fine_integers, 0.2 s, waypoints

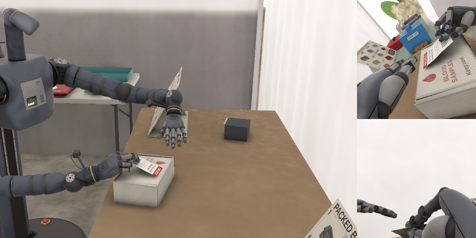R 654 -115 900, 53 82 -20, 61 -20 77, 0, tips 15 41 124, 24 48 125, 7 58 124, -10 43 55, -22 42 51. L 707 69 886, 6 -28 -96, -44 86 -28, 28, tips 56 -104 74, 26 -144 97, 5 -150 106, -18 -145 97, -40 -123 85. Base. Camera 1311 -1272 1516, -37 87 -33, 92 39 1
65436,-11470,90023,-13866,-19517,-19431,0,1479,4101,12366,2361,4787,12493,663,5752,12409,-1021,4339,5542,-2200,4158,5066,70743,6880,88614,7094,-30211,4515,2819,5574,-10383,7448,2633,-14399,9666,469,-15004,10629,-1781,-14481,9714,-4027,-12292,8484,0,0,0

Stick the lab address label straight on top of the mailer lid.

65438,-11460,90047,-13856,-19535,-19431,57,2151,5452,11862,1989,3750,12119,628,5453,12271,-1035,4369,5515,-2160,4157,5071,70133,4634,88272,7119,-30260,3721,2812,5595,-10417,7471,2623,-14317,9739,469,-15311,10221,-1764,-14423,9741,-4033,-12291,8486,0,0,1
